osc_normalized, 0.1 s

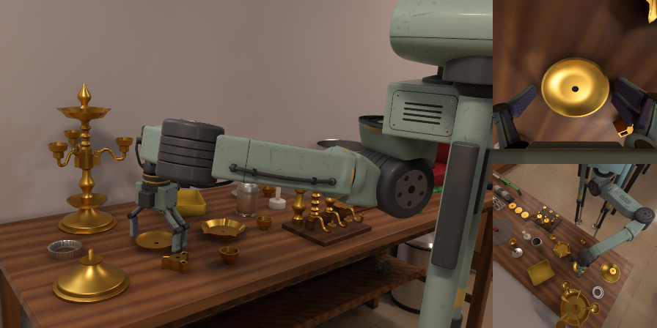R 736 36 8, 0 0 -100, -100 -7 0, 120. Base. Camera 42 813 467, 49 -84 -24, -85 -52 6

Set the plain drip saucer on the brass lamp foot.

[0.000, 0.000, 0.004, -0.007, 0.012, 0.000, -0.33, 0.000, 0.000, 0.000]
